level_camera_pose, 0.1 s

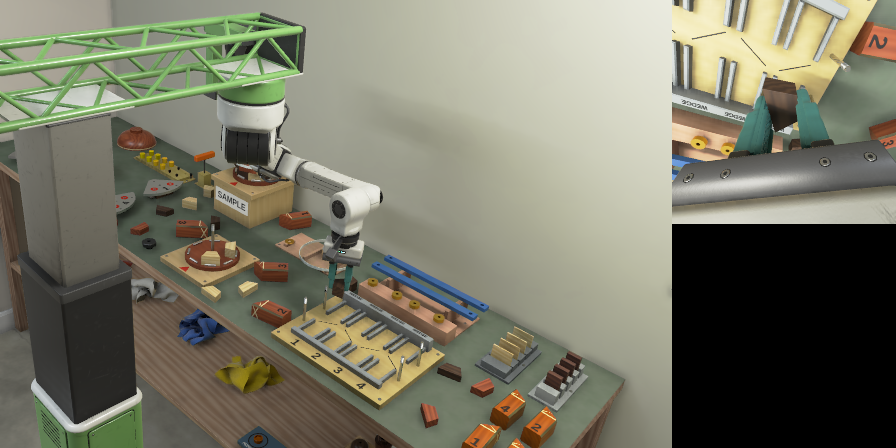R 104 977 1490, 0 100 0, -98 0 19, 29. Base. Camera 1126, 5 48 88, 100 -10 0
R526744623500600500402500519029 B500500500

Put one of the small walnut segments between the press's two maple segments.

R515744631500600500403500525020
